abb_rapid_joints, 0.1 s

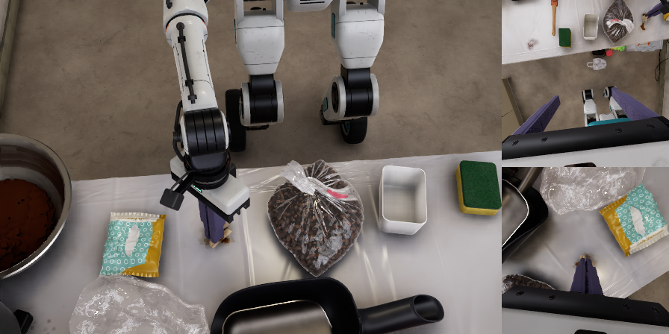R joints 71 11 -39 26 39 -83 53, 679 -272 17, 13 0 -99, -73 -68 -10, 3. L joints 135 31 -101 94 -50 100 -117, 392 126 370, 0 0 -100, 0 -100 0, 128. Torso joints 305. Camera 1117 -248 958, -51 5 -86, 8 100 0
T_ROB_R: MoveAbsJ [71.0,11.0,-39.5,25.9,39.5,-83.2,53.3], vmax, fine, tool0;
T_ROB_R: g_MoveTo 2.8;
T_ROB_L: MoveAbsJ [135.4,30.6,-101.2,94.4,-50.4,99.9,-116.6], vmax, fine, tool0;
T_ROB_L: g_MoveTo 128.0;
Set_torso [305.4];

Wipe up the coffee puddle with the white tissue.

T_ROB_R: MoveAbsJ [71.4,11.1,-39.4,24.6,39.1,-81.4,52.4], vmax, fine, tool0;
T_ROB_R: g_MoveTo 5.6;
